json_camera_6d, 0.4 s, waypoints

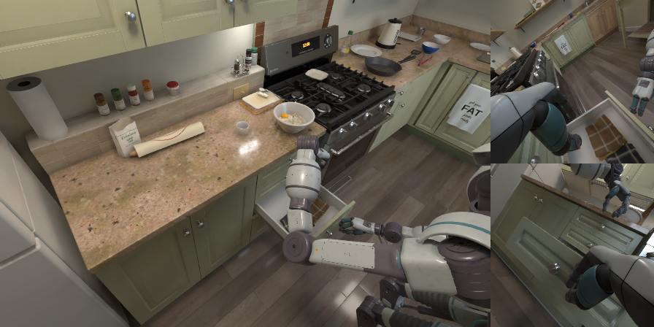R 566 382 1485, -52 40 76, -72 -68 -13, 4, tips 21 46 153, 30 70 155, 6 70 155. L 370 35 1338, -5 70 71, -78 42 -47, 37, tips 21 -29 153, 30 -87 154, 6 -87 154. Base. Camera 1796, 4 -71 -71
{"right": {"position": [0.566, 0.382, 1.485], "rotation": [-0.465, 0.609, -0.643, -0.717, -0.685, -0.129], "gripper": 0.004, "thumb": [0.021, 0.046, 0.153], "index": [0.030, 0.070, 0.155], "middle": [0.006, 0.070, 0.155]}, "left": {"position": [0.370, 0.035, 1.338], "rotation": [0.627, 0.574, -0.526, -0.777, 0.419, -0.469], "gripper": 0.037, "thumb": [0.021, -0.029, 0.153], "index": [0.030, -0.087, 0.154], "middle": [0.006, -0.087, 0.154]}, "base": [0.000, 0.000, 0.000]}

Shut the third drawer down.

{"right": {"position": [0.556, 0.374, 1.493], "rotation": [-0.465, 0.609, -0.643, -0.718, -0.684, -0.129], "gripper": 0.004, "thumb": [0.021, 0.046, 0.153], "index": [0.030, 0.070, 0.155], "middle": [0.006, 0.071, 0.155]}, "left": {"position": [0.370, 0.035, 1.338], "rotation": [0.627, 0.574, -0.526, -0.777, 0.419, -0.469], "gripper": 0.037, "thumb": [0.021, -0.029, 0.153], "index": [0.030, -0.087, 0.154], "middle": [0.006, -0.087, 0.154]}, "base": [0.000, 0.000, 0.000]}
